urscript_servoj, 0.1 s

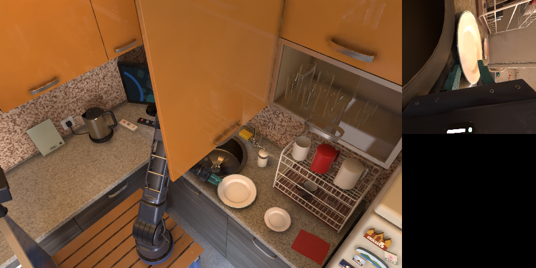R joints -23 34 2 136 -82 72 79, 641 -83 37, 32 -89 -34, 11 -32 94, 40. Camera -116 -770 1555, 46 50 -73, 71 -71 -4
servoj([-0.4009, 0.5892, 0.0284, 2.3717, -1.4356, 1.2636, 1.3829])
rq_move(162)

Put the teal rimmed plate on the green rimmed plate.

servoj([-0.3792, 0.5921, 0.0091, 2.3757, -1.4736, 1.2441, 1.3880])
